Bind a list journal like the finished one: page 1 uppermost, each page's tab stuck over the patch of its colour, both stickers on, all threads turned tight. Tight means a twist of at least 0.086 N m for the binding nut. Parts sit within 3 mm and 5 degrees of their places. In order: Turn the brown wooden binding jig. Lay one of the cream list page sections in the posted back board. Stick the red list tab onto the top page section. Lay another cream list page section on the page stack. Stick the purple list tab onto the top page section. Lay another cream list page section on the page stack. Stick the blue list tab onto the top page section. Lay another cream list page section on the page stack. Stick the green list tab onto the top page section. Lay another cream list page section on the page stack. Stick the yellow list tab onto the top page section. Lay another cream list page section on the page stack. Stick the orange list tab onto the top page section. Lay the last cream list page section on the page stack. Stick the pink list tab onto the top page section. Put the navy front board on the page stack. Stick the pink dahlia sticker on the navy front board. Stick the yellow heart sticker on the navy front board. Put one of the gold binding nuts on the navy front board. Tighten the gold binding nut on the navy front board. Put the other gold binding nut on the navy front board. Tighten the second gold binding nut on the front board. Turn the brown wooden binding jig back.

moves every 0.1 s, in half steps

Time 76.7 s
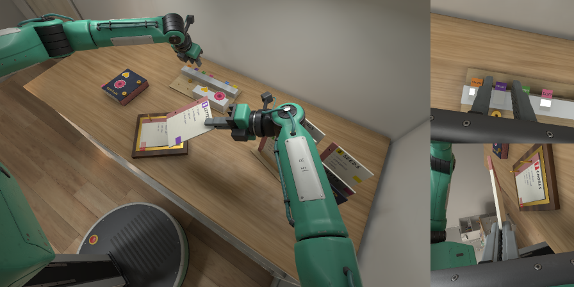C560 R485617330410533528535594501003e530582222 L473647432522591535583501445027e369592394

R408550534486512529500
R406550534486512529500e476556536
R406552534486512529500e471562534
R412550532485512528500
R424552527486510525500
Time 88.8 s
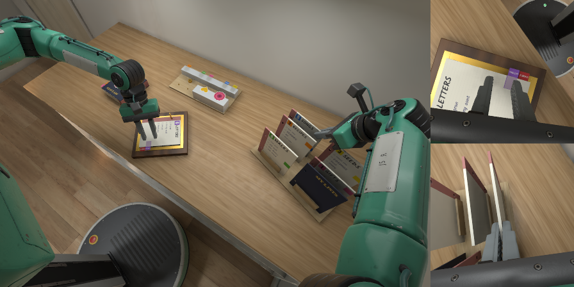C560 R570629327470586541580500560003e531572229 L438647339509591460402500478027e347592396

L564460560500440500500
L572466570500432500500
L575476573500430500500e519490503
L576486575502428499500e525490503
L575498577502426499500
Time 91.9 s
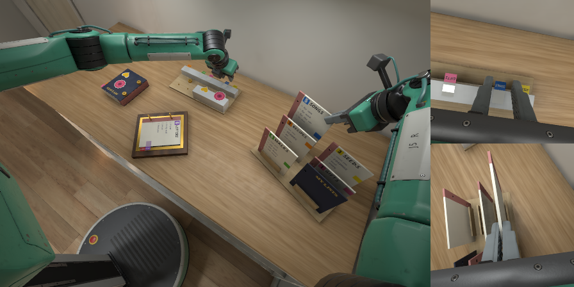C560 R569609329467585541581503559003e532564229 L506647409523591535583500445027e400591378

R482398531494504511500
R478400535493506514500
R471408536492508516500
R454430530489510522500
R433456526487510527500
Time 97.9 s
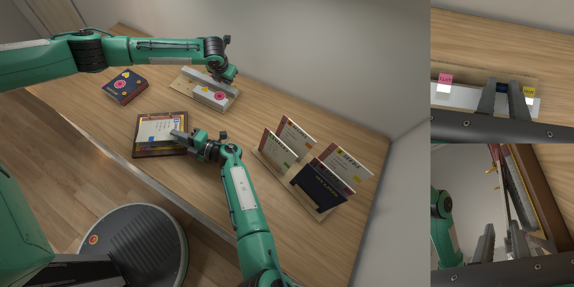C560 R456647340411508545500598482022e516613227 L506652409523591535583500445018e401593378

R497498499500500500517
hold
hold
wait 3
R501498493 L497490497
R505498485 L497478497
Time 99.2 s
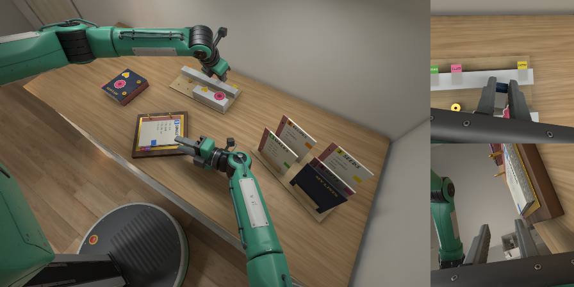C560 R462642329411510544504599484026e519609217 L499640401532591528565501424018e390591385

R554440467512490476500 L438468422500570500500e413498540
R569438474517486467500e538426487 L435478416500574500500e419494533
R580442478519482462500e534424493 L435486414498574501500
R587446481521480457500 L432492413499576503500
R589454481522480454500 L431496416500574500500
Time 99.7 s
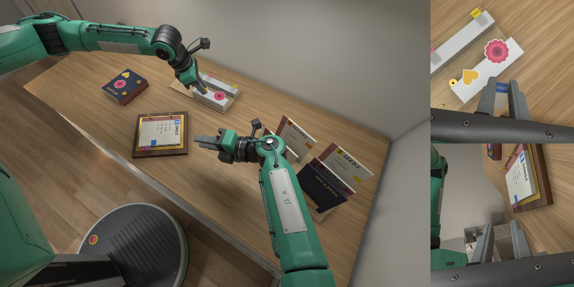C560 R480629323412531536533594500024e528591212 L484636382541591506511501401018e369590394

R597458478525480451500 L428498415500576500500
R601460478524480449500 L428498413498576501500
R602464480524480449500 L429500412498576501500
R604466479524478449500 L428504415500574500500e469496504
R606470480526478448500 L426508416500576500500
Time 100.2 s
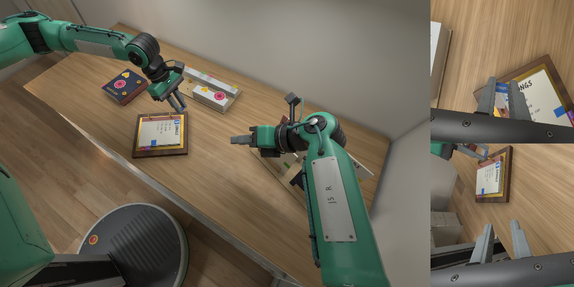C560 R510618316431565531572562531024e531577208 L463637358534591477440502420018e356589397

R606472480526478448500 L425510416501576502500
R606478480524480447500 L425518416499576503500
R609482481526480446500 L425522416498574501500
R603490483523480450500e501476480 L428526424498570501500
R592492486520482455500 L433528432500562500500
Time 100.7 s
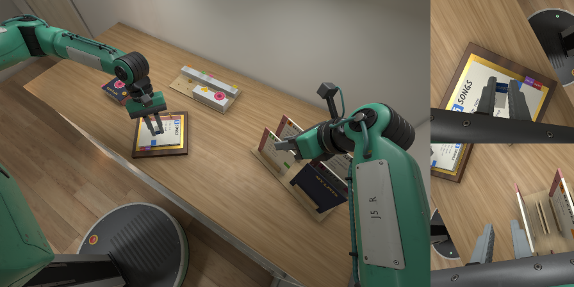C560 R539614311460584538582515555024e532569202 L443643337511592461403501475018e352592396

R567494490517486467500 L450530451500548500500
R542496491511492478500 L467532468500530500500e509508496
R518498497 L482526483500516500500e507506497
L493518494
R496498502500500500500 L497510499
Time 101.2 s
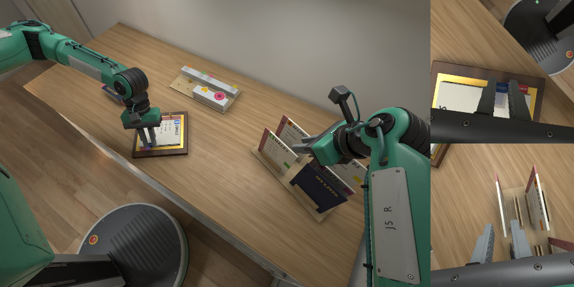C560 R547613310469586541580500560024e532568199 L438649332503592460400501495018e353594395

R496498500
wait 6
L498500501
hold
hold
hold
R496510502
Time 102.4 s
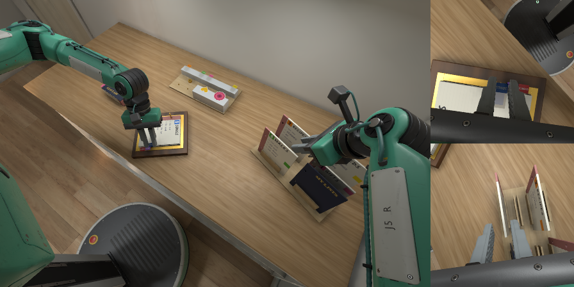C560 R547614310469586541580500560024e532568199 L438650332503592460400501494018e353594395

R494526502
R494542502 L499504498501500502500
R497550503 L499510498
R496550502 L499516498501502502500
R496542500 L498518501
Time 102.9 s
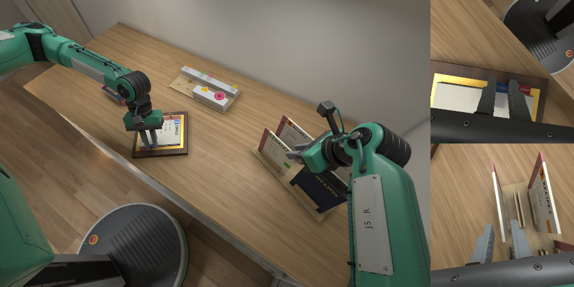C560 R546626311469586541580500560024e531572200 L438653332501592460400499495018e354595395

R497528499 L497512499
R497516499 L497506499
hold
R497500499
R497498499502500499476 L497498499500500500508
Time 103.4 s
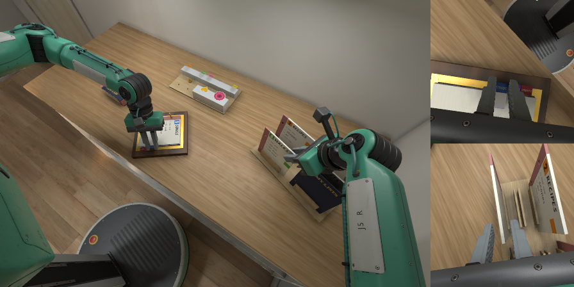C560 R546629311469586541580500560024e531574200 L438654332501592460400499495018e354596394

hold
R497498499500500500500
hold
hold
L498492501
L498484501
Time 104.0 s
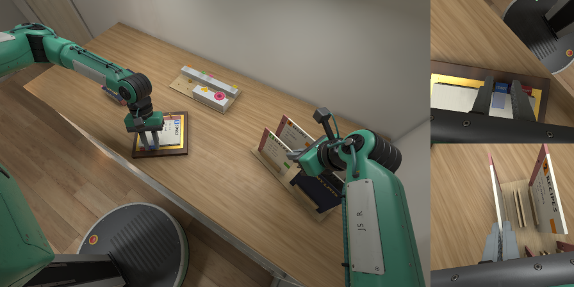C560 R546629311469586542580500560003e531574200 L438654332501592460400499495026e354596395

L499486507
L497492514500500500474
L496494517
L495498515499498498500
L497504510
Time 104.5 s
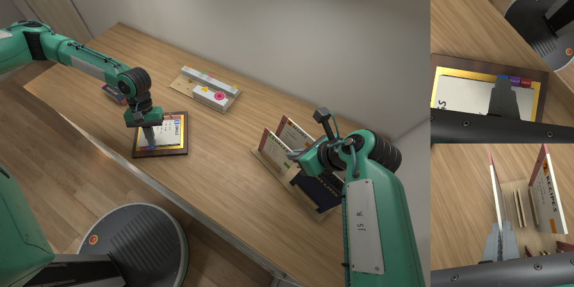C560 R546629311469586542580500559003e531574200 L438652335502592460400500495000e352595395

L497510503
L499514498
L499516498
L497510499
hold
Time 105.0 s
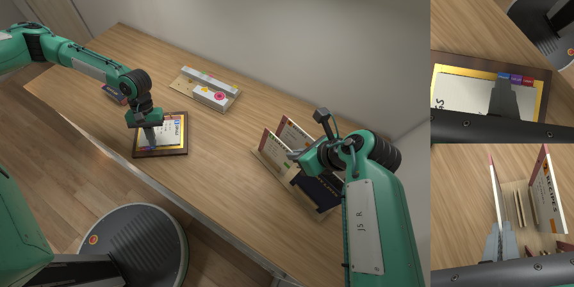C560 R546629311470586542580499559003e531574200 L438654335502592460400500495000e352596395

R498498501
hold
hold
hold
L497494499
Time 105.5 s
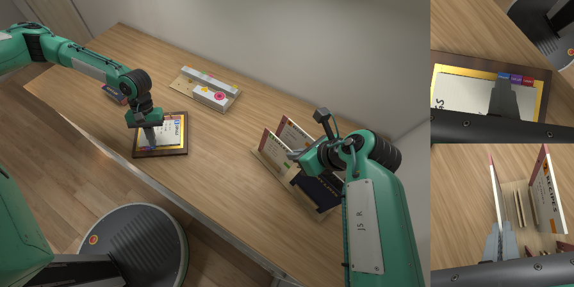C560 R546629311469586542580500559003e531574200 L438654335502592460400500494000e352596395

L497478499
L497464499
L497462499
L497476499
hold
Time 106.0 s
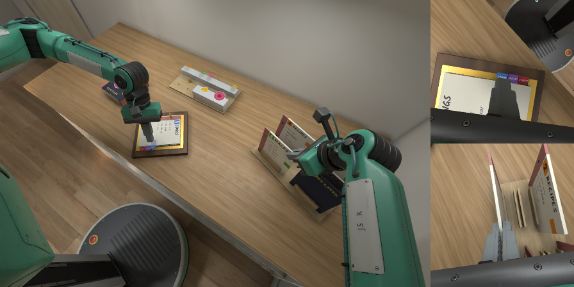C560 R546629311469586542580500559003e531574200 L438647335502592460400500494000e352593396

L498498501
hold
L497500499
L497510499
L497520499
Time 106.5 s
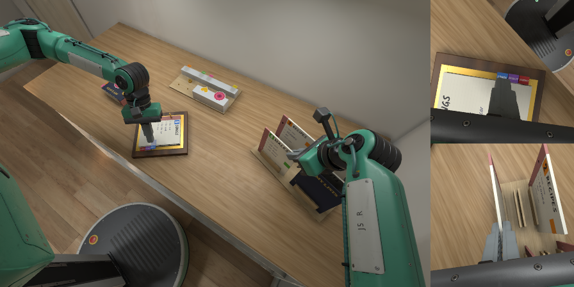C560 R546629311469586542580500560003e531574200 L438649335502592460400500494000e352593396

L499522498
L499520498
L497518499
L498516501
L498514501
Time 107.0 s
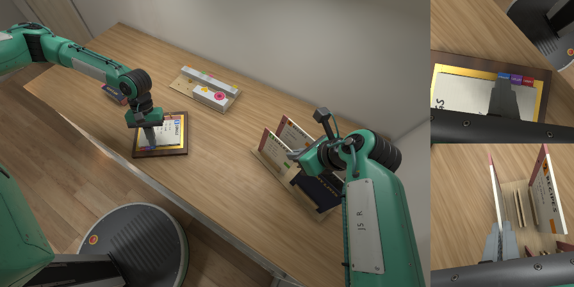C560 R546629311469586542580500559003e531574200 L438654335502592460400500494000e352596395

L497512499
L497512499
hold
L497512499
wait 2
L497508499e501498502
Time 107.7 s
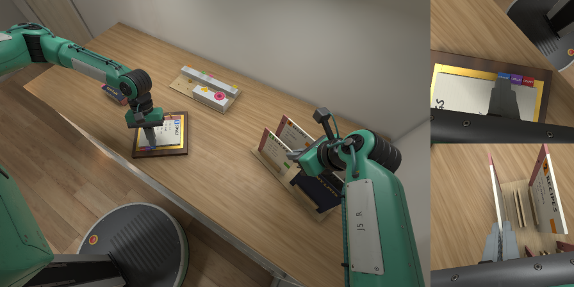C560 R546629311469586542580500559003e531574200 L438654335502592460400500494000e351596395

L497502499e503494503
hold
L497500499
hold
L498500501
L499500503
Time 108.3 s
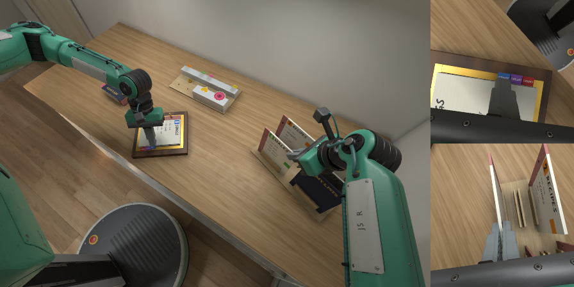C560 R546629311469586542580500560003e531574200 L438654335502592460400500494000e352595395

L501500502
hold
hold
L500500500
L501500502
L503500501
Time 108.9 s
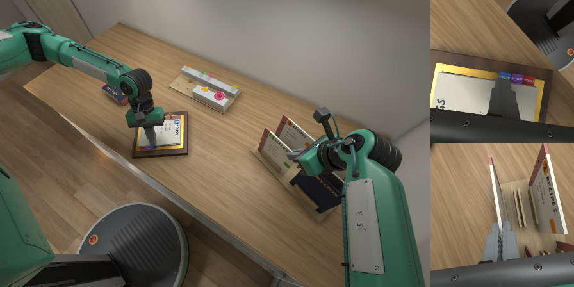C560 R546629311469586542580500559003e531574200 L438654336502592460400500495000e352595395

hold
L502500499
hold
hold
hold
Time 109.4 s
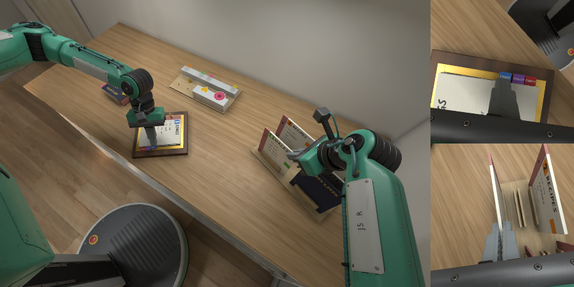C560 R546629311469586542580500560003e531574200 L439654336502592460400500495000e353595395

R497490499 L498492501
R497478499 L499480503499498498527
R497456499 L506466515499488498500
R496440500 L515456531500476500500
R486432502498502505500 L526454554500456500500
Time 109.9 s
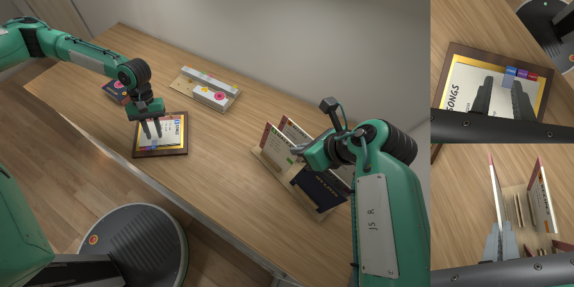C560 R546620311469586541580500559003e531571200 L442646340507592460402500482027e351593396

R472440505493504514500e504476516 L537456574500440500500
R443462515486510525500 L545462589500428500500
R416492522482514535500 L548474595500424500500
R395516528479518543500 L547488599501422497500
R388526529477520548500 L547498598501422497500e496496502
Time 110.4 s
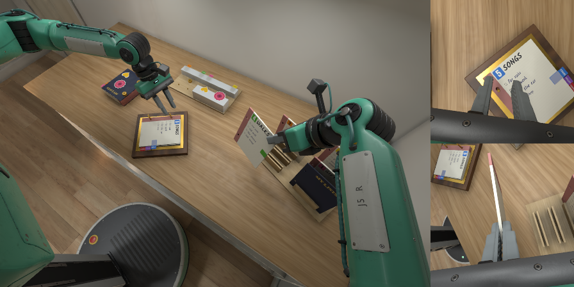C560 R527616316449579534582533547003e532570205 L455640364531591474435501424027e346589398

R383528531476520551500 L545506598500422500500e507498501
R385526530477520550500 L545508598500422500500e517502499
R387526531477520548500 L543510599502422499500
R388526533477520548500 L542510597502422499500
R386526534477520550500e487548538 L541510600500422500500
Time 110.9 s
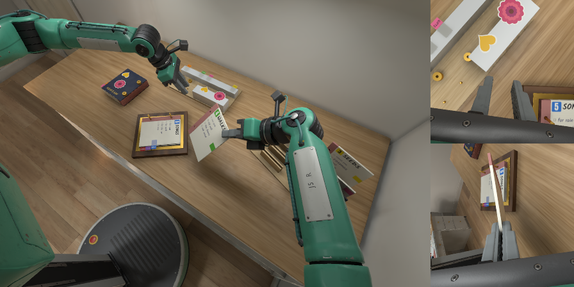C560 R497623326423555531562575521003e531581215 L467642391541591502502501400027e350589397

R388524533477522550500 L539508601500422500500
R390524532477522548500 L538502599502422499500
R388524533475520549500 L538498597502422499500
R391524534477520548500 L537496595502424499500e577498488
R397526534479520548500 L534498588502428499500e580494484
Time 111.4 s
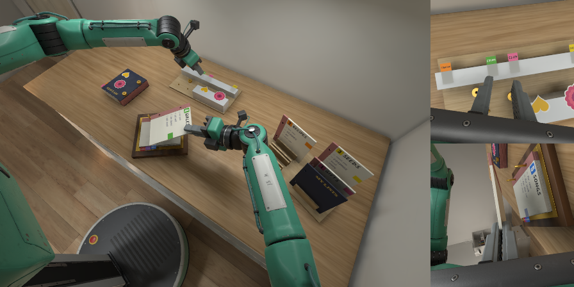C560 R468630336411524539523597494003e525597222 L478642417531591528567500425027e365590395

R412530528481518543500 L526508567502442499500
R431534522485514532500 L516516545502460499500
R458532513491508519500 L507518523502480499500
R478530505495504509500 L503516507
R494518500
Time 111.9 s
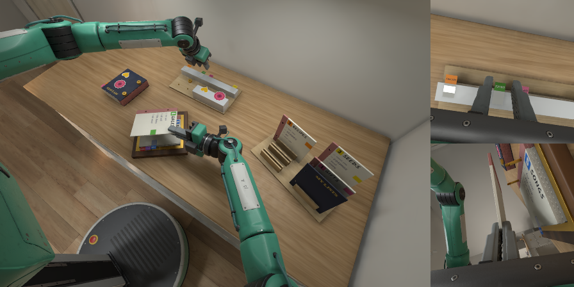C560 R455638340411509545501598483003e518610226 L482646426524590535583500444027e376591391

R497510499 L498502496501500502500
hold
hold
hold
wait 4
R500502500
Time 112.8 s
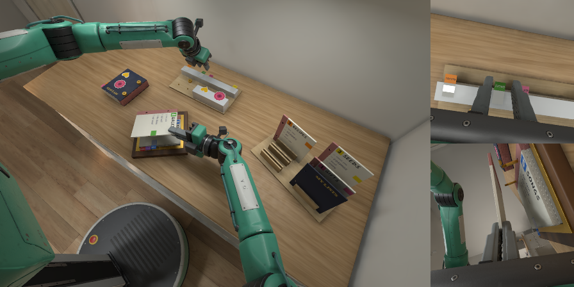C560 R455640340411509545501598483003e517611226 L482647426523591536583501444027e376592391

R500508500
R500514500501500502500 L497506497
R500516500 L495514498499500498500
R500518500 L496522500
R497516499 L497522499
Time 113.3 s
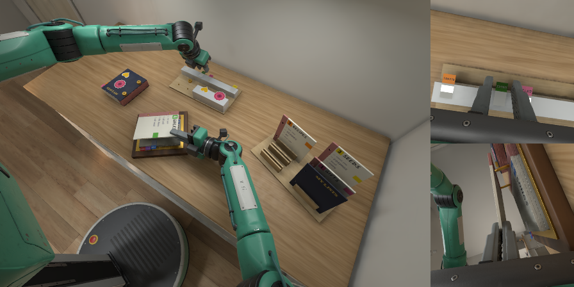C560 R455644341411508545500599483003e516613227 L481650426523591535583500445027e376593391

R497514499 L498518496
R499512498 L499508498
R499506498 L499502498
hold
hold
L497498499500498500489
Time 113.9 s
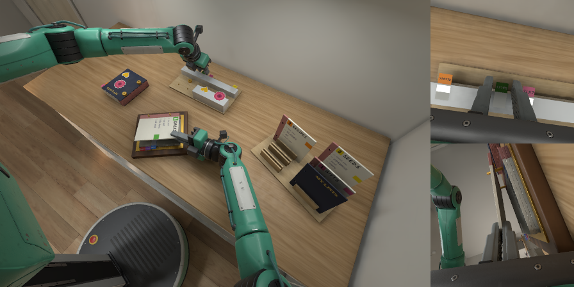C560 R455647341411508545501598483003e515615227 L481653426524591535583500444027e376594390

hold
L499498498500500500500
hold
hold
hold
R499498498500500500515
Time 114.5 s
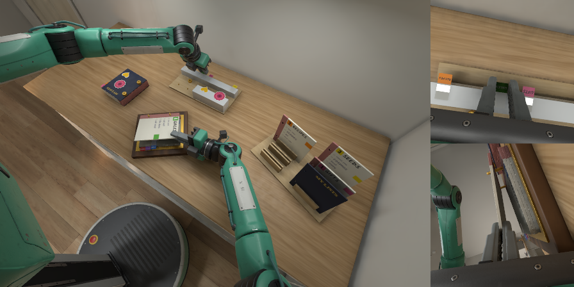C560 R455647341411508545501598483004e515614227 L481653426523591535583500445018e376595390

hold
hold
hold
R497500499500500500513
hold
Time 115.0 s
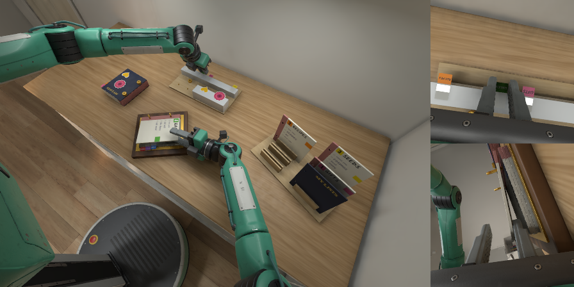C560 R455647341411508545500598483031e515614227 L481653426523591535583500445018e376595390

hold
hold
hold
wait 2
R503498492 L497488499
R507496484 L497478497
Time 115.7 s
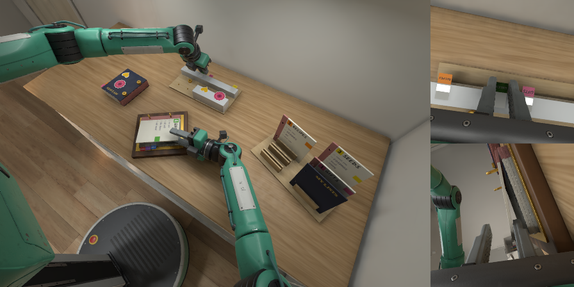C560 R456647340411508545500598483031e515614227 L481652426523591535583500445018e376594390

R514496471 L496466491500506500500
R519494462 L493460479500516500500
R527484454501500497500 L487462458500532500500e466484516
R536470455504500494493 L480470435500548500500e451486518
R555462460507498484500 L472476416500562500500
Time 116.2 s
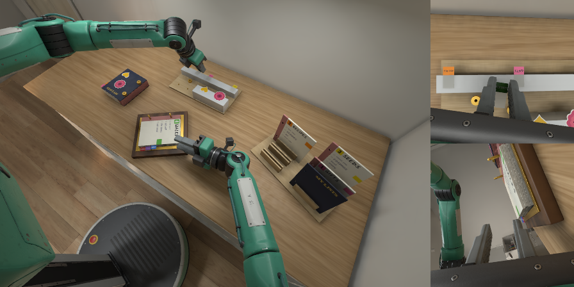C560 R462644331412510546503599484025e518611216 L478644417530591530569500428018e368591394

R571462467510498477500 L468480407500570500500
R590466472515498468500e531442470 L465482400500574500500
R600472476518498465500e528442473 L466480397500574500500
R604474479519496462500 L465478400500574500500
R606474478516494461500 L465480398498576501500
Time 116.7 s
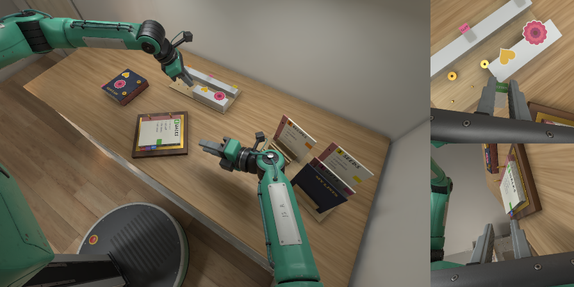C560 R486635323416529547531595497024e525596207 L469639392542591506510502401018e353589397

R606470478515492462500 L463486399498574501500
R604468479515488462500 L461492399500574500500e486490503
R603466477515486462500 L461500399500574500500
R603464477513486462500 L459506400500574500500
R603464477513486462500 L457512401501574502500
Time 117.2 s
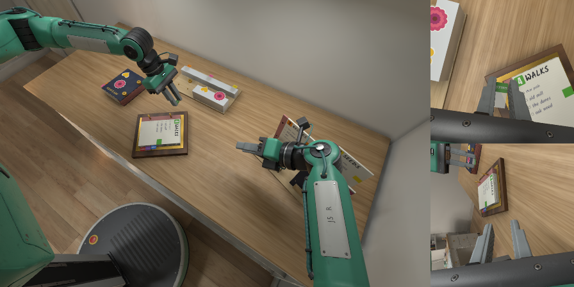C560 R511628317425550544559580512024e529584204 L460638369537591481451502413018e348588398

R604462479513486462500 L457514401501574502500
R604462479513486462500 L458514403500574500500
R604462479512486461500 L457514405498572501500
R604466479512486461500e508464514 L457514412498568501500
R608468477510484461500e508464520 L460518419500562500500
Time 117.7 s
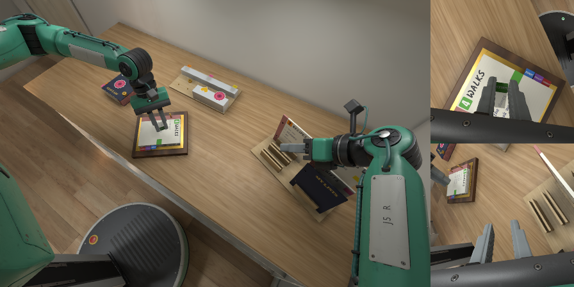C560 R543618310443571542582549530024e531575204 L447642341513592462405501469018e353591396

R608478477508480462500 L471524440500546500500
R609484477506478461500 L480528461500532500500
R612490478504476462500 L489522483500516500500
R609494477502476462500 L494516496e506502498
R603494477502478462500 L497508499
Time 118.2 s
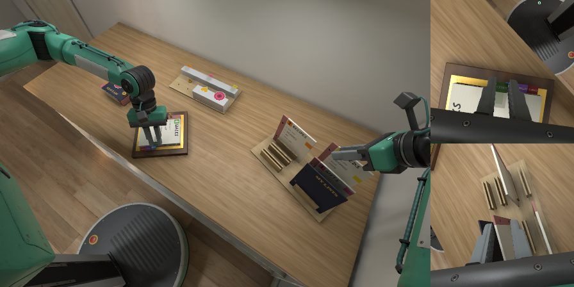C560 R570614304460584537586520547024e533568213 L443648332502592460400500495018e357594395

R591494480502480467500
R569496485500484474500
R543498493501490482500
R518498497
R502498499
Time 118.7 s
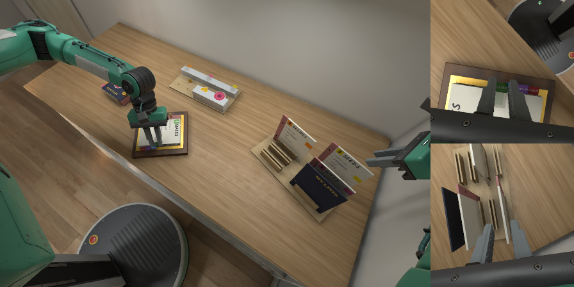C560 R590614300475591533580500559024e533565220 L443649332503592460400500495018e357594395

R497498499499500498500
hold
hold
hold
R494496502 L498500501
hold
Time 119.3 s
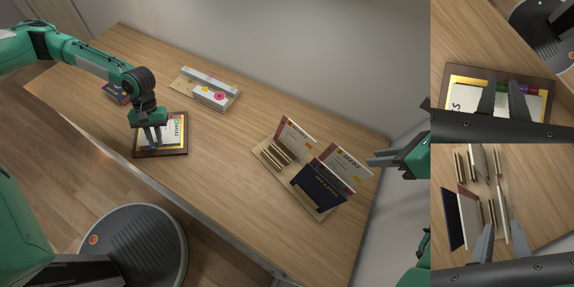C560 R590614300476591533580500559024e533565220 L443649332503592460400500494018e357594395

hold
hold
R496510500
R496524500 L498500501
R497542499 L498504501
R497550499502500499500 L497510499501502502500
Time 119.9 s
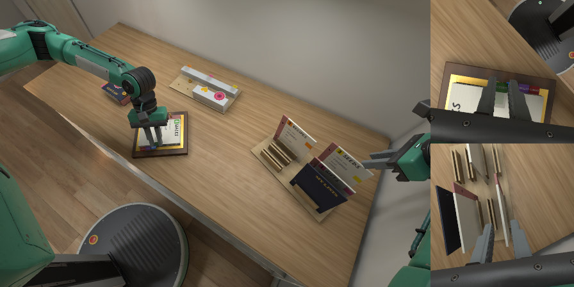C560 R590619300476591533580500559024e533567220 L443649332503592460400500494018e357594395

R497548499 L497514499
R497540499 L499516498499500503500
R496526500 L499512498
R496514500 L498506501500500500500
R497504499
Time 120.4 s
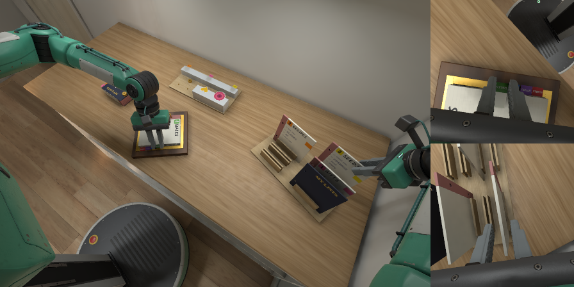C560 R590629300476591533580500559024e532572221 L443653332501592460400499495018e358596394

R497500499500500500500 L497500499
hold
R496496500500500500476 L497498499500500500508
hold
hold
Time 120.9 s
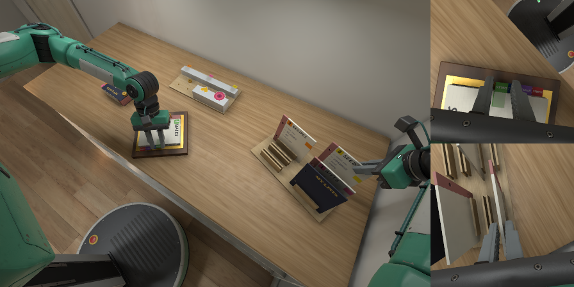C560 R590629300476591533580500559010e532572221 L443653332501592460400499495025e358596394

hold
hold
L498492501
L498484501
L496486506
L496492512500500500474
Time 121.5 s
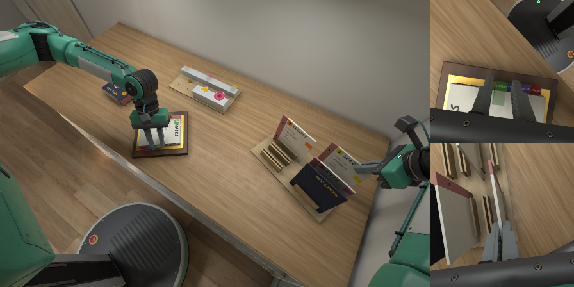C560 R590629300476591533580500559003e532572221 L443651332501592460400499495026e358595394

L496496517501500497500
L498498516
L497504510
L497510503500498500500
L497516499
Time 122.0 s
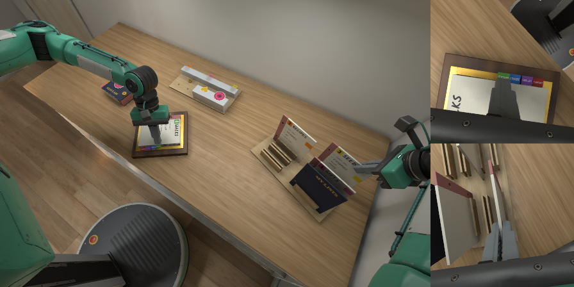C560 R590629300476591533580500559003e532572221 L443652336502592460400500495000e356595395

L497518499
L497512499
hold
L497512499500500500500
hold
hold
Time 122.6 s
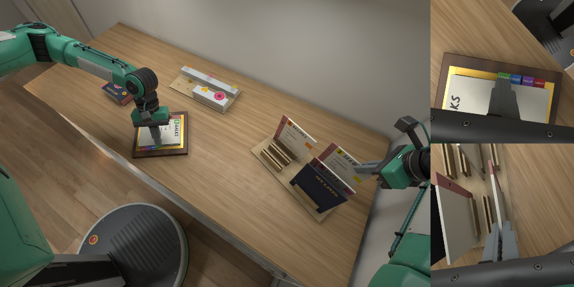C560 R590629300476591534581499559003e532572221 L443653335502592460400500494000e356595394

R498490501 L497504499
R498478501 L498496501
R496456500 L502480504500496500500
R496434500 L511466511500488500527
R497412497 L528462525500472500500
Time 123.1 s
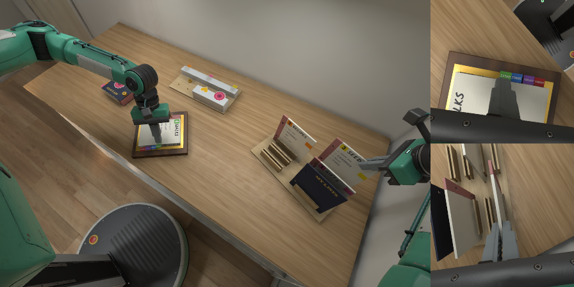C560 R590621300476591533580500559003e533569220 L444649337503592460400500490000e356594395

R496400500 L545472540500456500500e504484505
R491398504498498501500 L560484556500442500500
R481400508 L570492564501432497500
R464404513 L576496568501426497500
R448412515499502503500 L575494571500426500500
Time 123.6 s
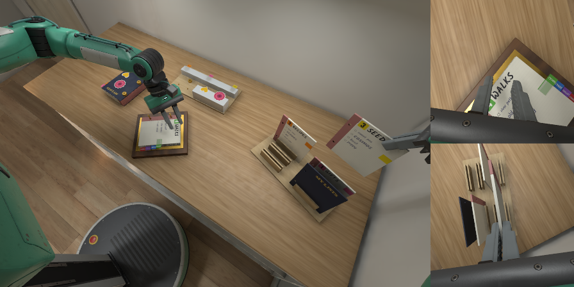C560 R587595302475591532580500560003e533557219 L461645351524592468420500440027e358592395

R429432521497504508500 L575492571500426500500
R413452525493506516500e500482500 L573494572502426499500e537498496
R399474528488510524500 L571496573502426499500e543498493
R391490530484512535500 L570496571501426497500e547502489
R386500532482514540500 L571496573501426497500e557502485
